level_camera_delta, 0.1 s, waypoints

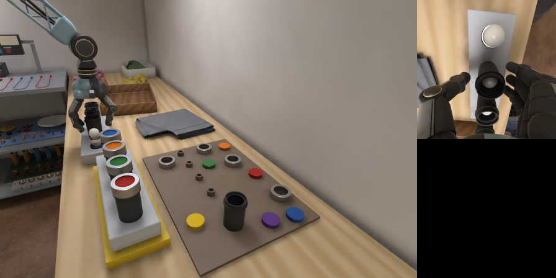R -437 374 840, -4 100 -3, -90 -5 -44, 78, tips 0 -47 176, 30 49 178, 0 54 178, -30 49 178. Camera 1279, 1 46 89, 100 -2 0

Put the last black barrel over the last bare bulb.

R500498500501501502505t500496500i500499500m500501500r500501500
